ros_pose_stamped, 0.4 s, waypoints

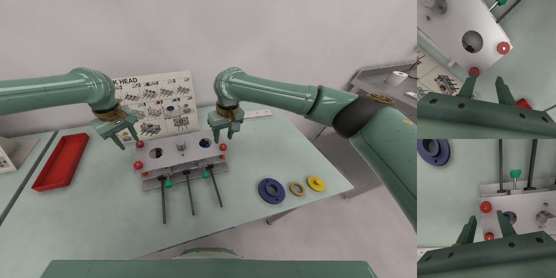R 483 -54 162, -1 1 -100, -39 92 1, 45. L 453 286 173, -1 1 -100, -78 63 1, 42. Base. Head 0 49. Camera 133 0 553, 66 0 -75, 0 -100 0
right_pose: {position: {x: 0.4829, y: -0.0544, z: 0.1617}, orientation: {x: 0.197, y: -0.980, z: -0.005, w: 0.005}}
right_gripper: {position: 0.0454}
left_pose: {position: {x: 0.4527, y: 0.2863, z: 0.1727}, orientation: {x: 0.430, y: -0.903, z: -0.005, w: 0.003}}
left_gripper: {position: 0.0424}
base: {forward: 0.0000, left: 0.0000, turn_left: 0.000}
head: {pan: 0.003, tilt: 0.851}

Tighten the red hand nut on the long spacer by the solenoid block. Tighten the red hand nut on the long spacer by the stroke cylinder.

right_pose: {position: {x: 0.4961, y: -0.0507, z: 0.1647}, orientation: {x: 0.483, y: -0.876, z: 0.000, w: 0.005}}
right_gripper: {position: 0.0424}
left_pose: {position: {x: 0.4825, y: 0.2801, z: 0.1530}, orientation: {x: 0.628, y: -0.778, z: -0.007, w: 0.001}}
